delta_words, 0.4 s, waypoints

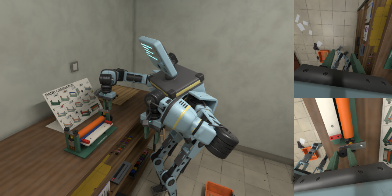R -245 550 1036, 1 100 1, -92 0 39, 27. L 48 498 649, 0 100 0, -80 0 60, 48. Base. Camera 719, 2 41 91, 100 -5 0

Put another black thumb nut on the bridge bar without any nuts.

R down 9 close 27 L right 0 B500500500
